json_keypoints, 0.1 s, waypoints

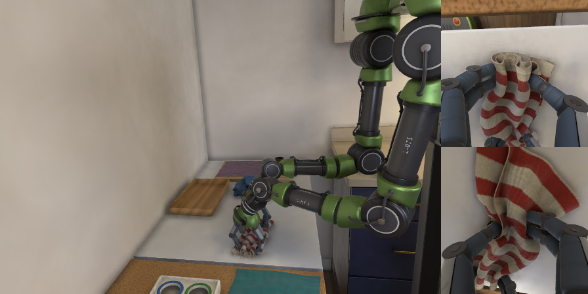R 495 -113 19, 0 0 -100, -91 -41 0, 33, tips 0 -25 145, 12 25 146, -12 25 146. L 507 17 17, 2 0 -100, 99 -14 2, 44, tips 0 28 145, 12 -33 146, -12 -33 146. Base. Camera 355 928 644, 22 -94 -27, -97 -21 -9
{"right": {"points": [494.3, -112.9, 138.7, 519.0, -101.7, 18.8, 470.5, -123.6, 18.6], "thumb": [0.0, -25.4, 145.0], "index": [11.5, 25.1, 146.4], "middle": [-11.5, 24.7, 145.9]}, "left": {"points": [504.7, 17.7, 137.3, 538.5, 12.7, 17.9, 475.1, 21.7, 16.7], "thumb": [0.0, 28.3, 145.2], "index": [11.5, -33.0, 146.2], "middle": [-11.5, -32.8, 146.5]}, "base": [0.0, 0.0, 0.000]}

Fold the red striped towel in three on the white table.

{"right": {"points": [495.0, -112.4, 144.7, 519.9, -101.3, 24.6, 469.7, -124.0, 24.8], "thumb": [0.0, -27.4, 145.0], "index": [11.5, 26.1, 146.3], "middle": [-11.5, 25.7, 146.0]}, "left": {"points": [504.9, 17.7, 143.3, 538.4, 12.7, 23.8, 475.2, 21.7, 22.8], "thumb": [0.0, 28.6, 145.4], "index": [11.5, -33.1, 146.2], "middle": [-11.5, -32.6, 146.8]}}
